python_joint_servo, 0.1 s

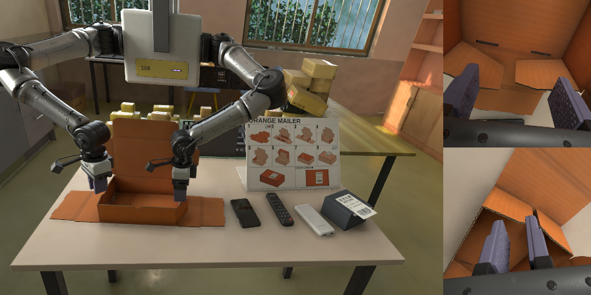R joints 83 32 -115 98 78 -63 -62, 499 -150 912, 1 -2 -100, -74 -67 0, 22. L joints 82 26 -118 99 75 -60 -12, 466 105 885, 0 0 -100, -100 2 0, 82. Torso joints 433. Base. Camera 1216 137 1436, -88 11 -45, 7 99 9
right.servo_j([1.453, 0.553, -2.007, 1.710, 1.363, -1.106, -1.076])
right.gripper.move(0.022)
left.servo_j([1.424, 0.454, -2.061, 1.735, 1.317, -1.051, -0.211])
left.gripper.move(0.082)
torso.move(0.433)
base.move(0.000, 0.000, 0.000)

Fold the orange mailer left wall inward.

right.servo_j([1.465, 0.636, -2.030, 1.764, 1.344, -1.085, -1.257])
left.servo_j([1.417, 0.452, -2.063, 1.728, 1.317, -1.046, -0.217])
